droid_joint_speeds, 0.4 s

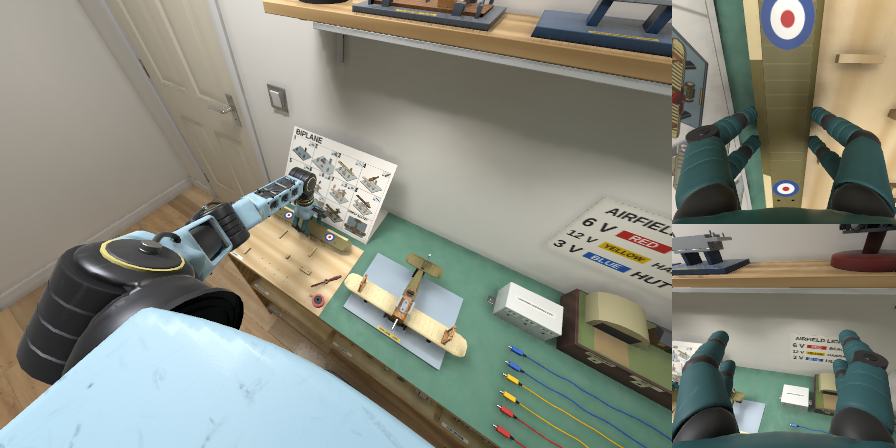R joints 17 55 32 144 -114 85 -62, 444 -305 588, 94 18 -29, 17 -98 -5, 112, tips 19 -66 131, 19 66 131, -19 66 131, -19 -66 131. L joints 35 38 -35 52 50 -75 -2, 509 418 34, 0 -1 -100, -100 1 0, 52, tips 19 34 131, 19 -34 131, -19 -34 131, -19 35 131. Torso joints 855. Base. Head 33 52. Camera 116 41 728, 52 34 -79, 54 -84 0

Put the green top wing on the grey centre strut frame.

[0.00, 0.00, 0.01, 0.00, 0.00, 0.00, 0.00, 0.00, 0.000, 0.000, 0.000, 0.000, 0.000, 0.000, 0.000, 0.000, 0.000, 0.000, 0.000, 0.000, -0.18, 0.18, 0.05, 0.69, 0.02, -0.29, 0.38, 0.66, 0.000, 0.000, 0.000, 0.000, 0.000, 0.000, 0.000, 0.000, 0.000, 0.000, 0.000, 0.000, 0.000, 0.000, 0.000, 0.000, 0.00, 0.00]
